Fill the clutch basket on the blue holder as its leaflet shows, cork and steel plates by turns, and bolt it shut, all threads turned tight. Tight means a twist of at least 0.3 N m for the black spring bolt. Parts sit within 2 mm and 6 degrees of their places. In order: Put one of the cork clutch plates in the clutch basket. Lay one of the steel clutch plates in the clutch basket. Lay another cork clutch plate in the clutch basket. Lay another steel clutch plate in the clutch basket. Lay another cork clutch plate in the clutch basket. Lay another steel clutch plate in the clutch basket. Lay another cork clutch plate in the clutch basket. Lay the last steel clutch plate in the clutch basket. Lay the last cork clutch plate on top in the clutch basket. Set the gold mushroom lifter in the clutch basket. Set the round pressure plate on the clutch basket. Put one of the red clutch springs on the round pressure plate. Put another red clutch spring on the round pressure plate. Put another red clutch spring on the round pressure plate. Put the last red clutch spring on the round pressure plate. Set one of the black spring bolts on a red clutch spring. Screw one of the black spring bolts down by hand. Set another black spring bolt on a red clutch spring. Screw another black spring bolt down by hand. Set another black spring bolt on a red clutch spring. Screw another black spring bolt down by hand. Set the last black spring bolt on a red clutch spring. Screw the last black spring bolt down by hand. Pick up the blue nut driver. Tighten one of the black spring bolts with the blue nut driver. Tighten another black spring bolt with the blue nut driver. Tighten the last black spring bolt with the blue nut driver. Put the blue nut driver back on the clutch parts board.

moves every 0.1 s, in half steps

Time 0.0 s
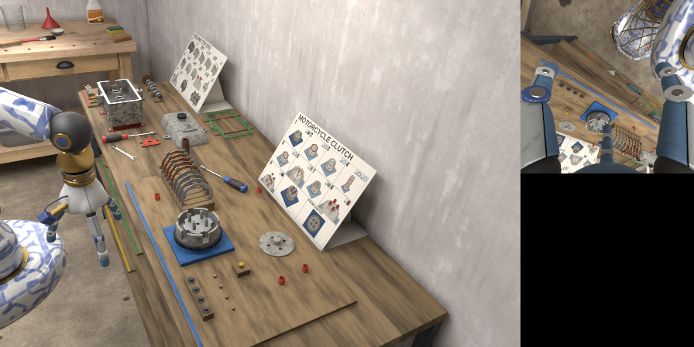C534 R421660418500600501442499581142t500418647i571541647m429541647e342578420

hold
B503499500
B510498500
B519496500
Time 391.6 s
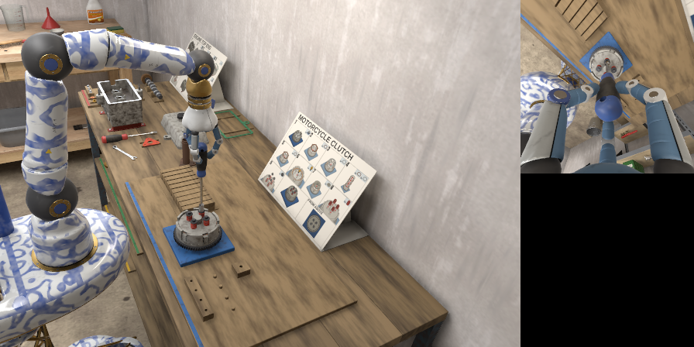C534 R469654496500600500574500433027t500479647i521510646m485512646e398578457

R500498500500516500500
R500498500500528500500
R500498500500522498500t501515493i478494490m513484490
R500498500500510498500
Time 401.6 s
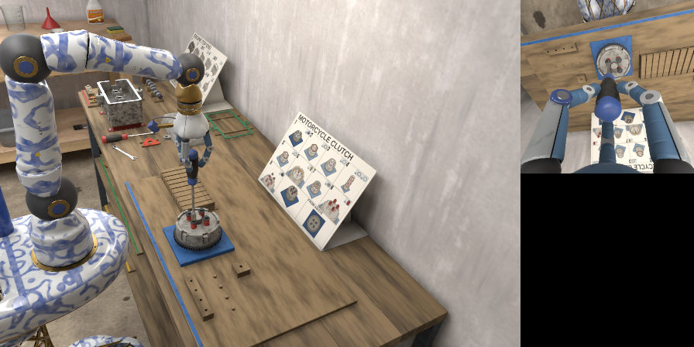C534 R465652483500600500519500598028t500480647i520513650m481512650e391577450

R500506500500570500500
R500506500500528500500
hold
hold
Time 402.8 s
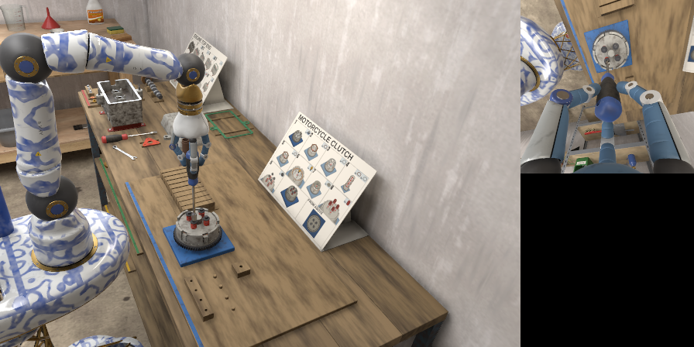C534 R465652483500600500593500463028t500481647i520513650m481512650e391577451

R500506500500614500500
R500504500500614500500
R500504500500614500500
R498506500502614500500
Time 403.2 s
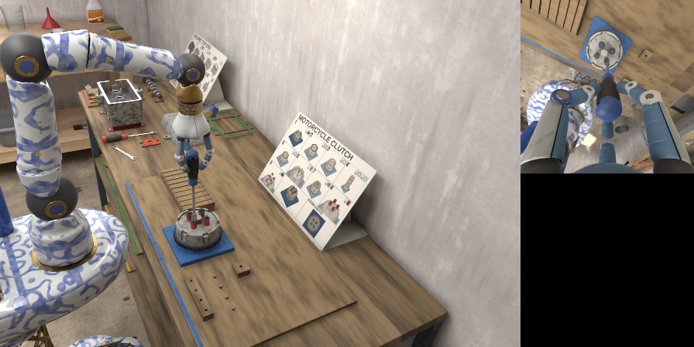C534 R465652483500600500546500411028t500480647i520513650m481512650e391577451

R500506500502614499500
R500504500500614500500
R500504500500616500500
R500506500500608500500
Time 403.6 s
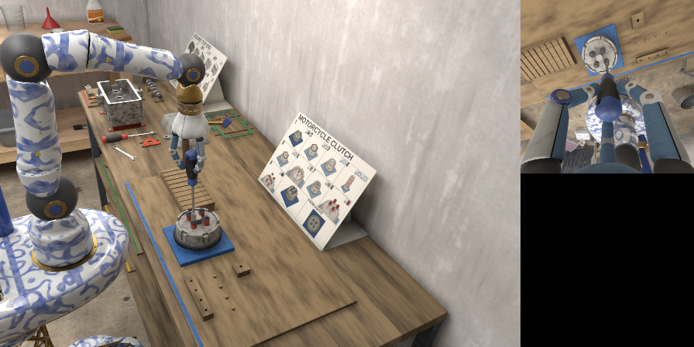C534 R465652483500600500466500406028t500481647i520513650m481512650e391577451

R500504500500568500500
R500504500500526500500
hold
hold
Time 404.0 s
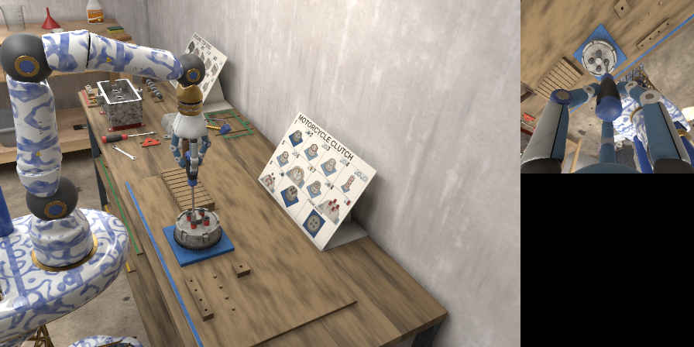C534 R465653483500600500432500427028t500480647i520513650m481512650e391577451

R500496500
R500488500
R500480500
R500476500500494500500
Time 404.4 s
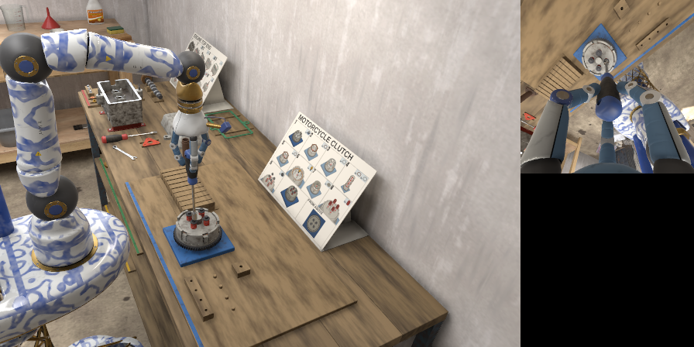C534 R465650483500600500432500427029t500480647i520513650m480512650e391577451

R502484500498464500500
R502494500494430499500
R503500503494410500500
R503500505494406500500
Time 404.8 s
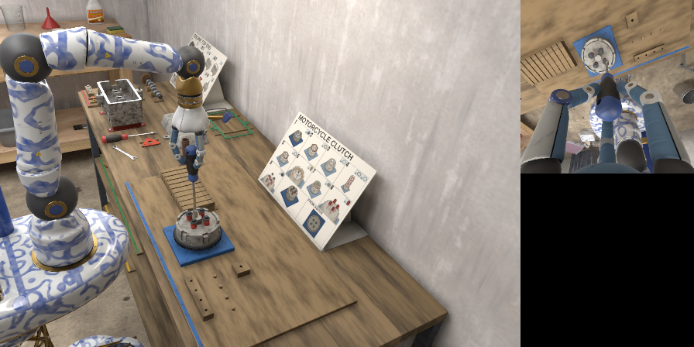C534 R465649483501600497468498405029t500480647i520513650m480512650e391577451

R501500504494406499500
R499500504492406498500
R497498503492406500500
R499500504494404500500
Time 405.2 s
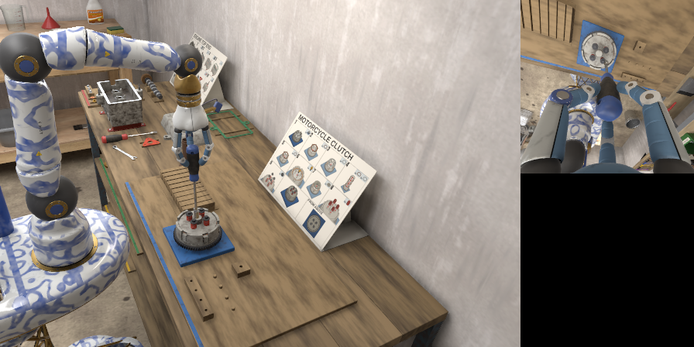C534 R465649484505600494536493407029t500480647i520513650m480512650e390577451

R497500503494404500500
R495500503494406499500
R494500500496406499500
R495500495498406500500
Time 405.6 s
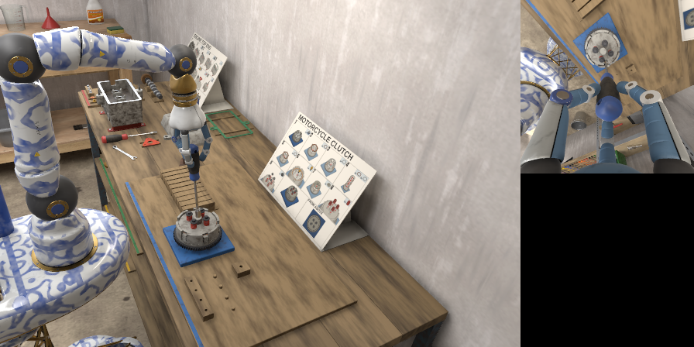C534 R465649484509599496587490452029t500480647i520513650m480512650e387577449

R498500491498406501500
R500500492500404502500
R500500494500404502500
R498500491500406500500
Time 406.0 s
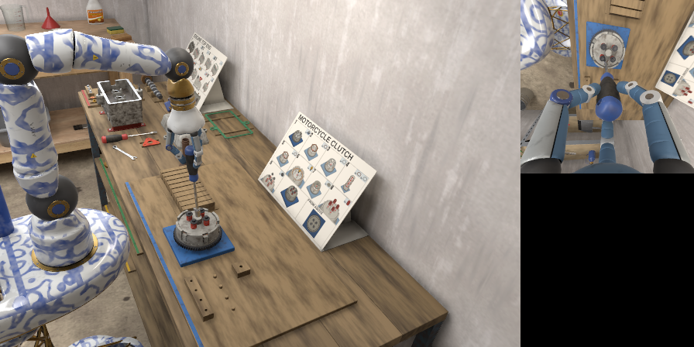C534 R464649483509600502598490519029t500480647i520513650m480512650e385577447

R500500492500406500500
R501500494498406500500
R503498497498408500500
R501498496498418500500
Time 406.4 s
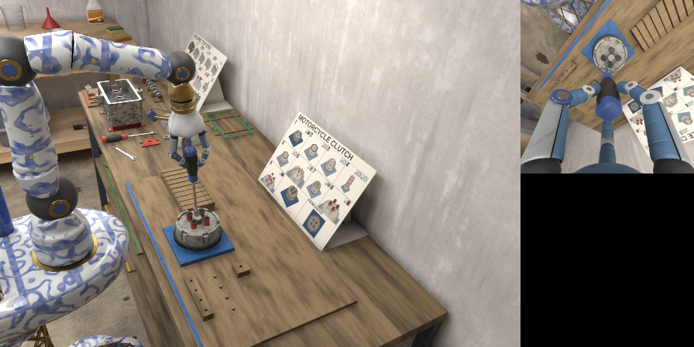C534 R464649482506599508564490576029t500480647i520513650m480512650e386577446

R501500496500450502500
hold
R500500500500498500500
hold
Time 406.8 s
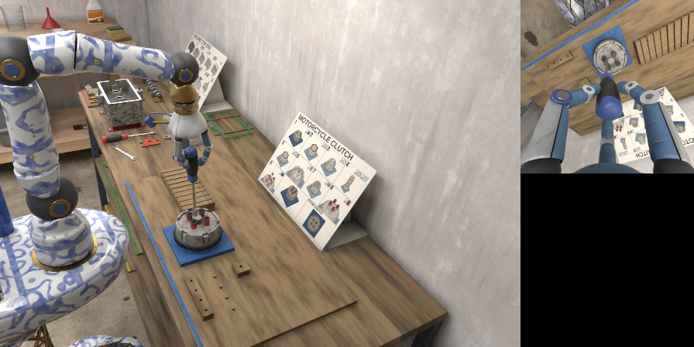C534 R464649482504600509546490588029t500480647i520513650m480512650e387577446

R500500500
R500508498498500501500
R499516498496500501500
R499520498
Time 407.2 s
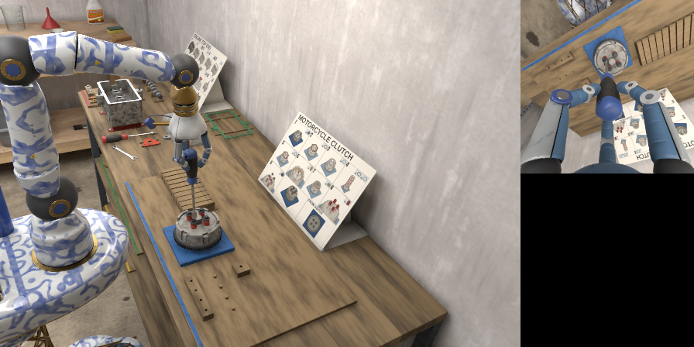C534 R464651481503600507546492588029t500480647i520513650m480512650e387577446

R500518500498500501500
R502510507493500504500
R505508514486506507500
R505508512488540505500
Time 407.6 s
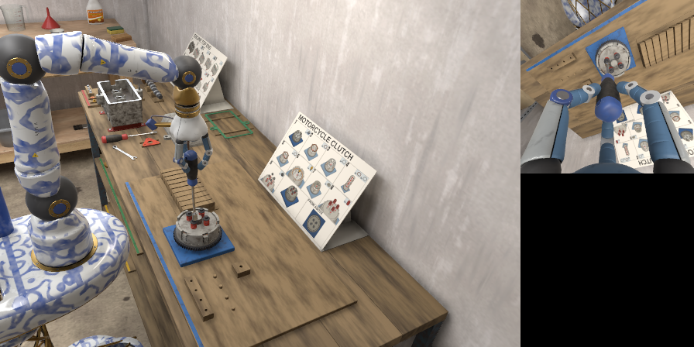C534 R464652482501600502547497588028t500481647i520513650m481512650e390577449

R503508505495578503500
R500506500500598500500
R500506500502602500500
R500506500502602500500
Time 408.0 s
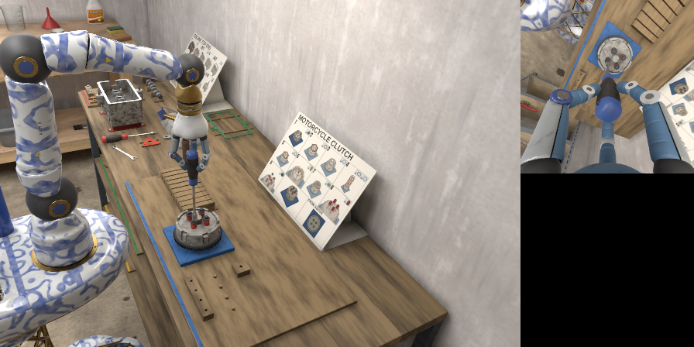C534 R465653483501600500590499543028t500481647i520513650m481512650e391577450

R500506500502602500500
R500506500500602500500
R500506500500594500500
R500506502500560500500
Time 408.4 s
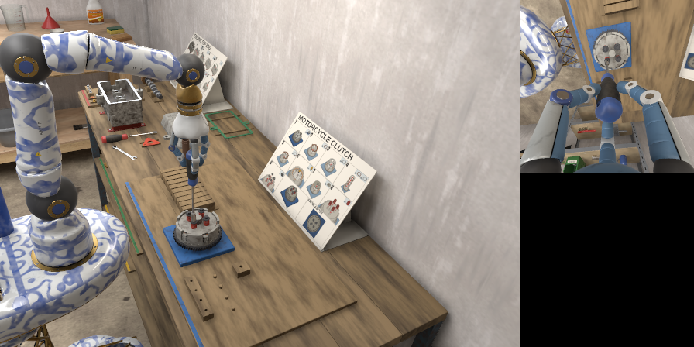C534 R465653483500600500598500481028t500481647i520513650m481512650e391577450

R500506502502524500500
hold
hold
R495508488505512497500
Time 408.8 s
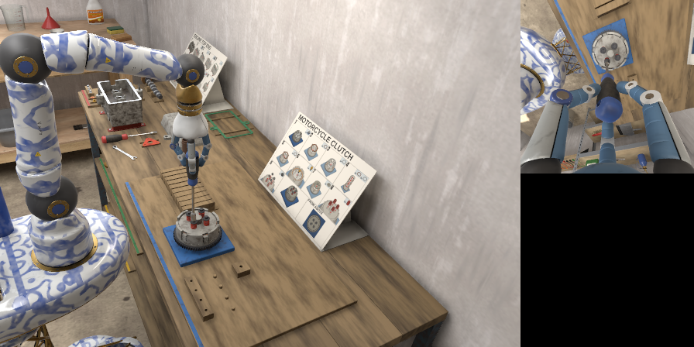C534 R465653483500600500593500464028t500481647i520513650m481512650e391577450

R489508481510528494500
R489506481511556497500
R496504493508582502500
R501502502503594505500
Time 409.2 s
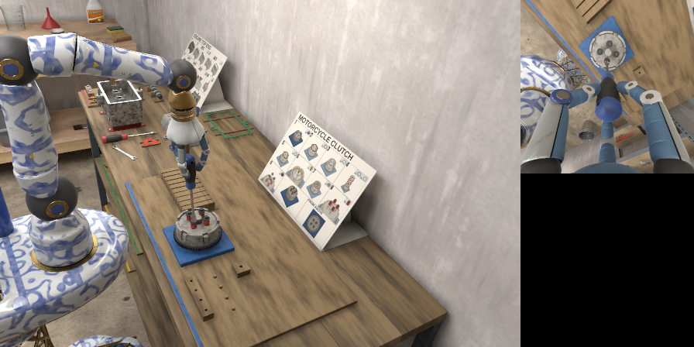C534 R463654480504600506573501432029t500480647i521513650m481512650e386577447

R503500505500594506500
R507498512496588507500
R511498519492576506500
R509500515493546504500
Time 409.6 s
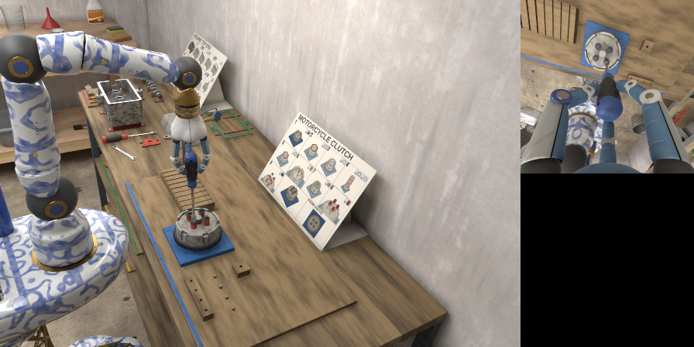C534 R464653482501600501519501402029t500480647i522511651m482513650e390577450

R503500505498518501500
hold
hold
Rt500493500i503505499m493498499
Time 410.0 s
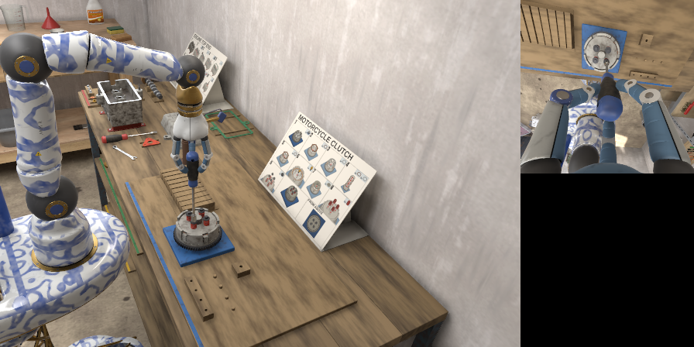C534 R465653483500600500512500401029t500480647i522510651m483514650e391577451

Rt500494499i502507499m492495499
Rt500495498i501508499m492495499
Rt500496499i502504499m495500499
Rt500499500i500498498m500503498
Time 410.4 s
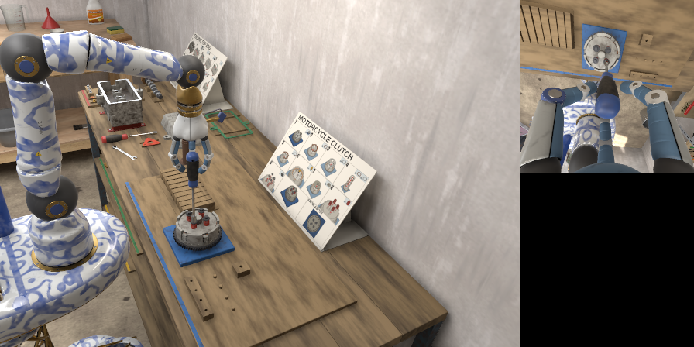C534 R465653483500600500511500401039t500474646i523518649m475509649e391577451

Rt500501501i499496498m503503498
Ri498495498m504502499
hold
Ri498498499
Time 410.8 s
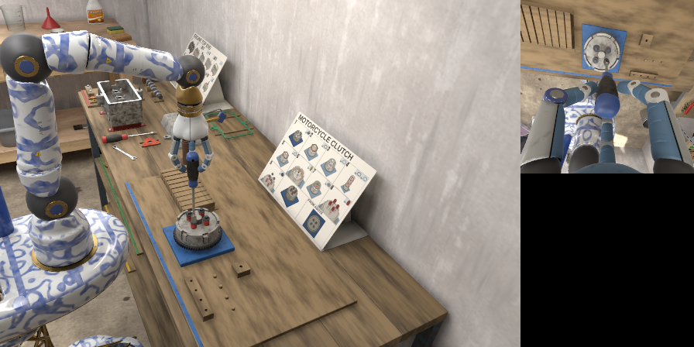C534 R465653483500600500511500401035t500475647i522513647m478513647e391577451

hold
hold
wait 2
R500502500500454500500
R500504500500414502500
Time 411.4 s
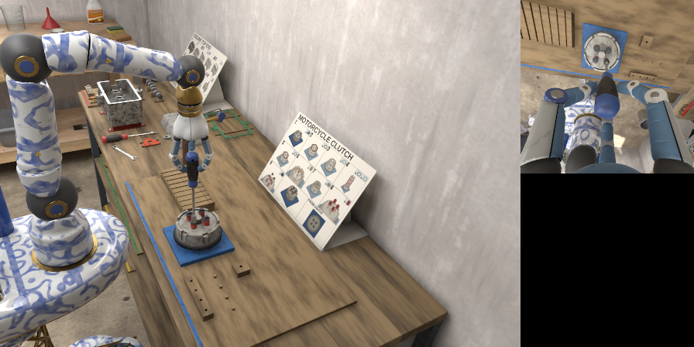C534 R465654483500600500523500403034t500475647i521512647m478513647e391577451

R500502500500432502500
R500500500500474500500
hold
hold
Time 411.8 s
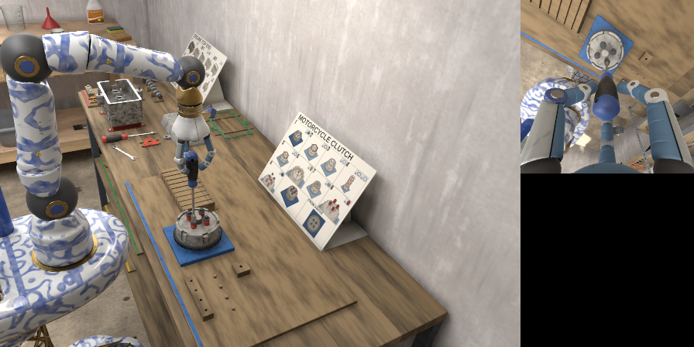C534 R465654483500600500551500414034t500475647i521512647m478513647e391577451

Rt500505500i495497500m505497500
hold
Rt500506500m505497500
Rt500504499i495497498m505497498
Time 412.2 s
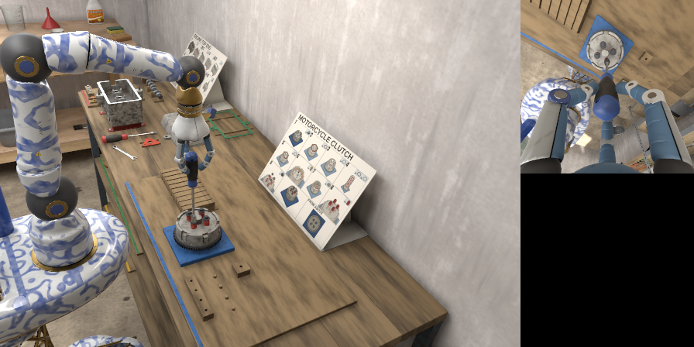C534 R465654483500600500551500414029t500478648i520511647m481512648e391577451

Rt500509496i488493494m512493494
Rt500514493i481489489m519489489
R500502498500506500500t500516492i480488488m520488488
R500500498500534500500
R500500500500560500500t500515493
